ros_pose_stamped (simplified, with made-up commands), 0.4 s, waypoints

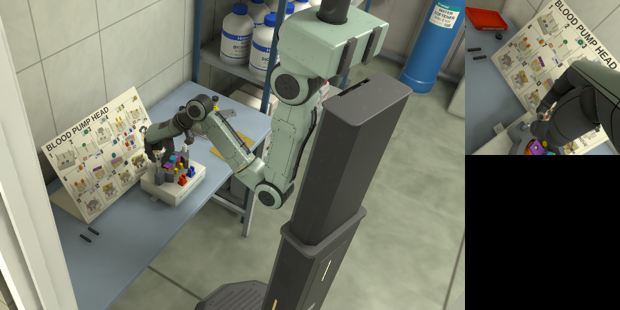R 445 170 181, 2 1 -100, 75 66 2, 4, tips 20 39 148, 21 71 150, 8 54 76, -14 51 68. Base. Camera -482 811 1257, 50 -54 -68, -67 -74 10
pose: {position: {x: 0.4454, y: 0.1696, z: 0.1806}, orientation: {x: 0.411, y: 0.911, z: 0.007, w: 0.007}}
gripper: {position: 0.0040}
thumb: {thumb_x: 0.0196, thumb_y: 0.0393, thumb_z: 0.1485}
index: {index_x: 0.0215, index_y: 0.0707, index_z: 0.1502}
middle: {middle_x: 0.0084, middle_y: 0.0541, middle_z: 0.0759}
ring: {ring_x: -0.0136, ring_y: 0.0512, ring_z: 0.0678}
base: {forward: 0.0000, left: 0.0000, turn_left: 0.000}

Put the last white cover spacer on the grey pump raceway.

pose: {position: {x: 0.4455, y: 0.1696, z: 0.1698}, orientation: {x: 0.411, y: 0.911, z: 0.008, w: 0.007}}
gripper: {position: 0.0000}
thumb: {thumb_x: 0.0207, thumb_y: 0.0493, thumb_z: 0.1456}
index: {index_x: 0.0225, index_y: 0.0600, index_z: 0.1468}
middle: {middle_x: 0.0084, middle_y: 0.0541, middle_z: 0.0758}
ring: {ring_x: -0.0135, ring_y: 0.0512, ring_z: 0.0677}
base: {forward: -0.0001, left: 0.0000, turn_left: 0.000}
